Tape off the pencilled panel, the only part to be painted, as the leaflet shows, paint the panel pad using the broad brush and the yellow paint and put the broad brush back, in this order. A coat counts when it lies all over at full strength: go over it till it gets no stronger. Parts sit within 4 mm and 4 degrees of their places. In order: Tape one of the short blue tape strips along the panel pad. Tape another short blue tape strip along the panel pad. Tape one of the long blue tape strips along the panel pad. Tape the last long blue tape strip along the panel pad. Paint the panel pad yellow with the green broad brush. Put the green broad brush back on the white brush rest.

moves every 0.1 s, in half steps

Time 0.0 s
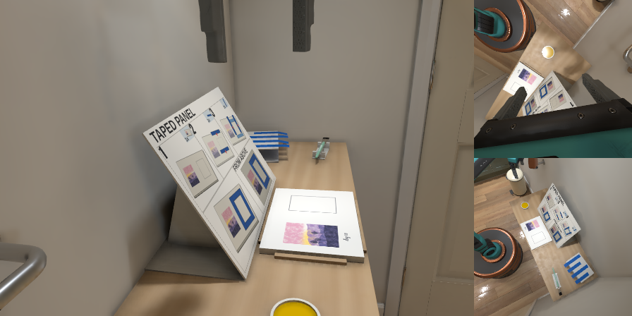C521 R507508348500600500421500438110

R503498499
R507502512501502503500
R509510530502504504500
R515520563504510508500
R520534596505514511500
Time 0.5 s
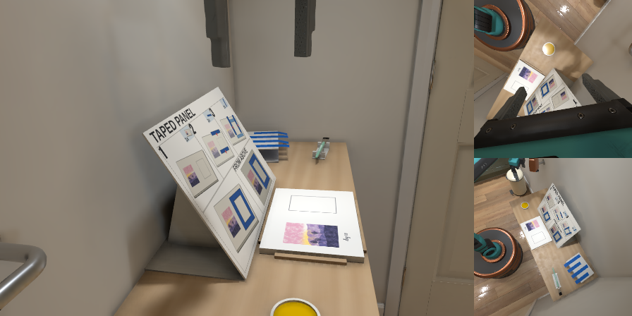C521 R508511354498600501420499441110

R524544625507518514500
R529552643509520516500
R531556654510522517500
R532558657511524519483
R532558659511524519500
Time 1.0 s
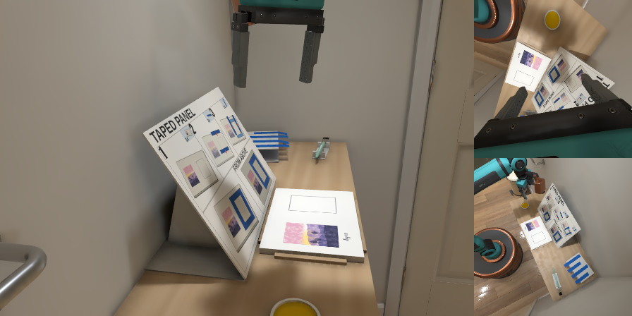C521 R513521380489599507413493452107

R532558659511524519468
R532558659511522519500
R532558659510522521482
R532558659510522521500
R532558659507522522493
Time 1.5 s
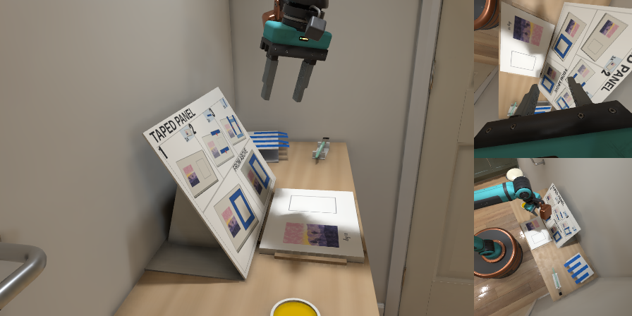C521 R520535417475596516407481467050

R531558661507522522500
R529558660507524522500
R529556660507524522500
R531556658507522522500
R532556659506522523500
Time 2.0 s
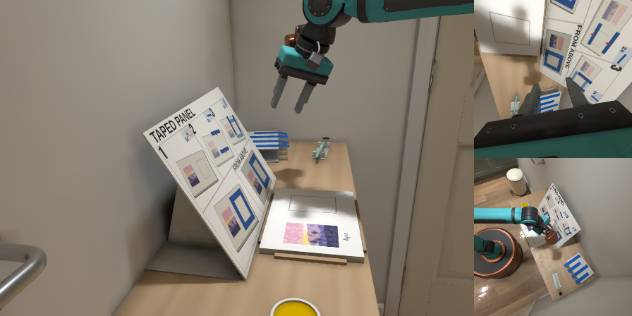C521 R526547450464590523407468481050

R532558659504522522500
R532558659503522524500
R529558660503520524500
R531556658503520524500
R531558658503520524500
